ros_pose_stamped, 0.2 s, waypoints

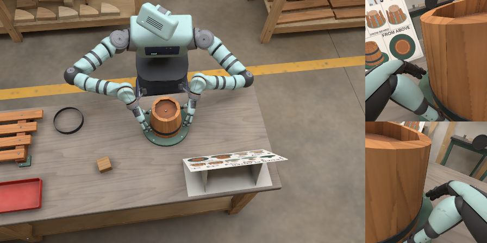R 564 -85 890, -4 48 -88, 100 8 0, 81, tips 12 -10 103, 18 88 105, 4 90 105. L 542 87 888, 8 -50 -86, -99 -17 1, 81, tips 13 11 103, 18 -89 104, 3 -90 105. Base. Camera 1315 -31 2381, -45 7 -89, 7 100 4
right_pose: {position: {x: 0.5637, y: -0.0851, z: 0.8903}, orientation: {x: -0.657, y: -0.711, z: -0.168, w: 0.184}}
right_gripper: {position: 0.0806}
right_thumb: {thumb_x: 0.0124, thumb_y: -0.0103, thumb_z: 0.1031}
right_index: {index_x: 0.0176, index_y: 0.0877, index_z: 0.1047}
right_middle: {middle_x: 0.0039, middle_y: 0.0898, middle_z: 0.1050}
left_pose: {position: {x: 0.5418, y: 0.0873, z: 0.8876}, orientation: {x: 0.739, y: -0.621, z: 0.198, w: 0.170}}
left_gripper: {position: 0.0806}
left_thumb: {thumb_x: 0.0127, thumb_y: 0.0108, thumb_z: 0.1032}
left_index: {index_x: 0.0179, index_y: -0.0893, index_z: 0.1042}
left_middle: {middle_x: 0.0034, middle_y: -0.0899, middle_z: 0.1050}
base: {forward: 0.0000, left: 0.0000, turn_left: 0.000}

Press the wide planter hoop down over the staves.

right_pose: {position: {x: 0.5598, y: -0.0548, z: 0.8903}, orientation: {x: -0.657, y: -0.708, z: -0.169, w: 0.197}}
right_thumb: {thumb_x: 0.0129, thumb_y: -0.0103, thumb_z: 0.1033}
right_index: {index_x: 0.0176, index_y: 0.0890, index_z: 0.1040}
right_middle: {middle_x: 0.0030, middle_y: 0.0897, middle_z: 0.1050}
left_pose: {position: {x: 0.5456, y: 0.0550, z: 0.8876}, orientation: {x: 0.737, y: -0.623, z: 0.194, w: 0.174}}
left_gripper: {position: 0.0805}
left_thumb: {thumb_x: 0.0126, thumb_y: 0.0108, thumb_z: 0.1033}
left_index: {index_x: 0.0180, index_y: -0.0892, index_z: 0.1043}
left_middle: {middle_x: 0.0034, middle_y: -0.0897, middle_z: 0.1050}
base: {forward: -0.0002, left: 0.0001, turn_left: 0.000}
